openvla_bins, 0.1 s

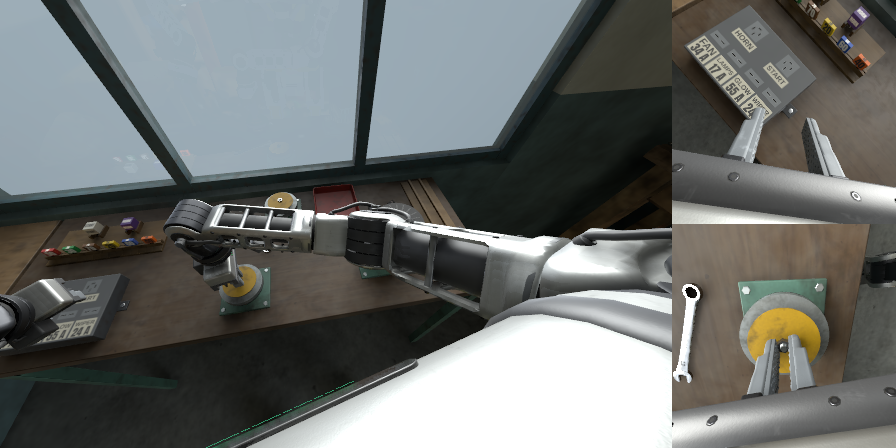R -230 127 524, 0 62 79, 35 74 -58, 12. L -507 153 411, -43 18 88, 68 -57 45, 42. Base. Head -20 52. Camera 1344, 0 -62 -79

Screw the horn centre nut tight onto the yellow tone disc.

128 128 128 128 129 129 55 128 128 128 128 128 128 97 128 128 128 128 128
